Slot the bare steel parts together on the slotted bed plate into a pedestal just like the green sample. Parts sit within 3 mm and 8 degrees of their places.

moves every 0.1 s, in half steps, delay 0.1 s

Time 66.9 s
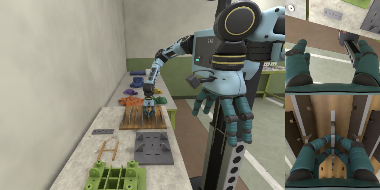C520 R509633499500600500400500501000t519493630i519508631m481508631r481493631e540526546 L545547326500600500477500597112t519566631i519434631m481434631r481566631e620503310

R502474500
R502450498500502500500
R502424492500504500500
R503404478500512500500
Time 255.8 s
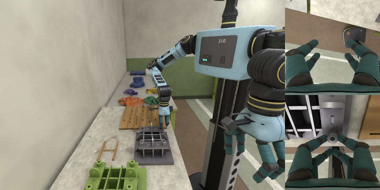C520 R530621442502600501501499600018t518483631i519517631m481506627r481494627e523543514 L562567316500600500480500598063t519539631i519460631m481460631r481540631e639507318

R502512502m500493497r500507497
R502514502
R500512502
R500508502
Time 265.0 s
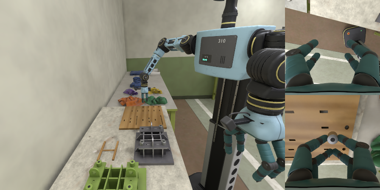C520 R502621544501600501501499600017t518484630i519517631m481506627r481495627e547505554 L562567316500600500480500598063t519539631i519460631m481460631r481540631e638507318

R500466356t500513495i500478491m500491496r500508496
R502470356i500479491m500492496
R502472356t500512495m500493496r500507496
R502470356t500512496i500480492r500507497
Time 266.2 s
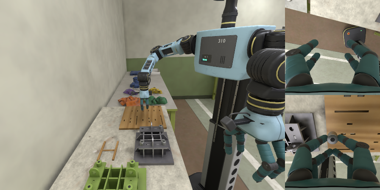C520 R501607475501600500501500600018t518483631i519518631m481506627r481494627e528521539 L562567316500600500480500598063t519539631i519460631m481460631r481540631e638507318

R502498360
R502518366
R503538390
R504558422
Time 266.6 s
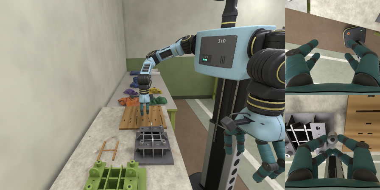C520 R501606453500600500501500600018t518483631i519518631m481507627r481494627e520529524 L562567316500600500480500598063t519539631i519460631m481460631r481540631e639507318

R503564456
R503560480
R502544496
hold
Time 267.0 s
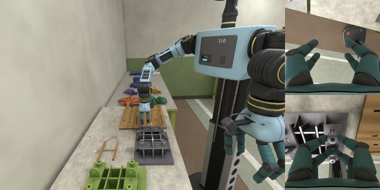C520 R501615442501600500501500600018t518483631i519518631m481507627r481494627e518536513 L562567315500600500480500598063t519539631i519460631m481460631r481540631e639507318

hold
hold
hold
hold
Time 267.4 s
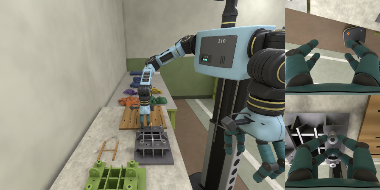C520 R501619442500600500501500600018t518483631i519518631m481507627r481494627e518537512 L562567316500600500480500598063t519539631i519460631m481460631r481540631e639507318

hold
hold
hold
R502498504
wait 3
R500500502
R500502502502500496500
R498504502504500494500
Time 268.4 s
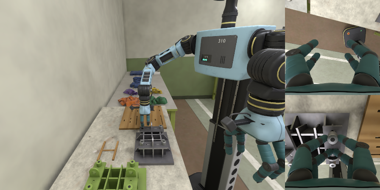C520 R501619442500600500501500600018t518483631i519518631m481507627r481494627e518537512 L562567316500600500480500598063t519539631i519460631m481460631r481540631e639507318

R500506502
R500508502
R500512502i500481492
R502512502
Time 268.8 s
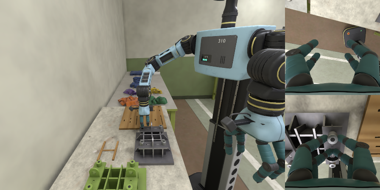C520 R501620443503600501501498600018t518483631i519518631m481507627r481494627e518537511 L562567316500600500480500598063t519539631i519460631m481460631r481540631e639507318

R502514502
R502512502
R502514502
R502512502
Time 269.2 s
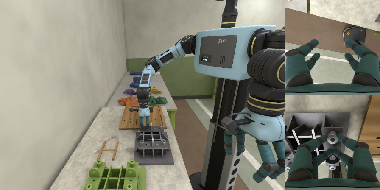C520 R501622442503600502501498600018t518483631i519517631m481507627r481494627e518538510 L562567316500600500480500598063t519539631i519460631m481460631r481540631e639507318

hold
hold
hold
R500502502t500510496
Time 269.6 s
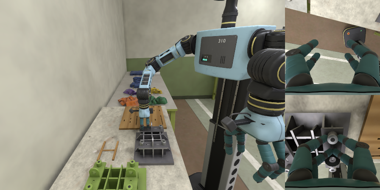C520 R501623442503600502501498600018t518483631i519517631m481507627r481494627e519539510 L562567316500600500480500598063t519539631i519460631m481460631r481540631e639507318

Rt500505499i500491497m500497499r500503499
Rt500499500i500501500m500501500r500499500
Rt500498500i500503500m500502500r500498500
Rt500496500i500504500m500504500r500496500
Rt500491500i500509500m500512502r500487502
Ri500507500m500514503r500485503
Rt500495500i500504500m500513503r500486503
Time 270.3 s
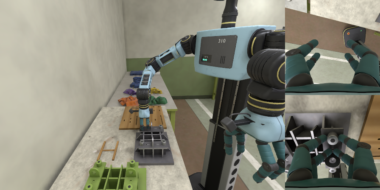C520 R500624442503600502501498600027t518478631i519522631m481511628r481490628e519539510 L562567316500600500480500598063t519539631i519460631m481460631r481540631e639507318

Rt500499500m500509502r500491502
Rr500494501
Rm500503500
Rm500502500
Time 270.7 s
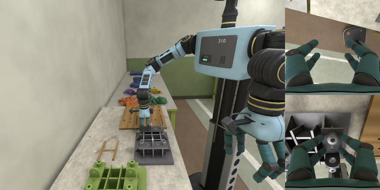C520 R501624442503600502501498600036t518474631i519526631m481524631r481476631e519539510 L562567316500600500480500598063t519539631i519460631m481460631r481540631e639507318

R502498502
R502488502
R502472504
R502450504500500502500
R502430504
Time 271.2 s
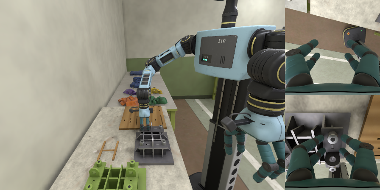C520 R501622442503600501501499600036t518474631i519526631m481525631r481474631e519538510 L562567316500600500480500598063t519539631i519460631m481460631r481540631e639507318

R502410502498500502500e487460520
R500392502498500502500
R502388502
R502394502498500502500
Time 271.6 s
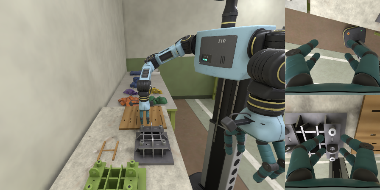C520 R501609443501600501501499600036t518474631i519526631m481525631r481474631e517533514 L562567316500600500480500598063t519539631i519460631m481460631r481540631e639507318

R502412502
R502432502
R500454502
hold
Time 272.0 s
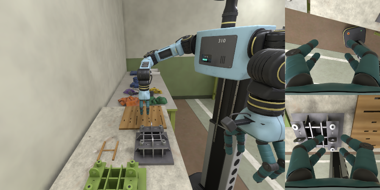C520 R501594442500600499501501600036t518474631i519526631m481525631r481474631e516527517 L562567316500600500480500598063t519539631i519460631m481460631r481540631e639507318

hold
hold
hold
hold
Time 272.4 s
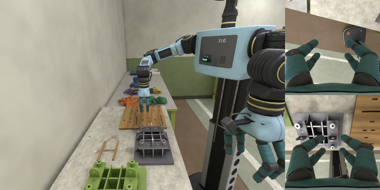C520 R500591442500600500501500600036t518474631i519526631m481525631r481474631e516526517 L562567316500600500480500598063t519539631i519460631m481460631r481540631e639507318

hold
hold
hold
hold
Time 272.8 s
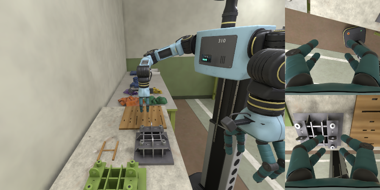C520 R500591442500600500501500600036t518474631i519526631m481525631r481474631e515526517 L562567316500600500480500598063t519539631i519460631m481460631r481540631e639507318

hold
hold
hold
hold
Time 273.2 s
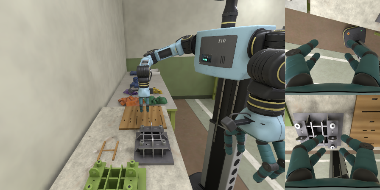C520 R500591442500600500501500600036t518474631i519526631m481525631r481474631e515526517 L562567316500600500480500598063t519539631i519460631m481460631r481540631e639507318

done
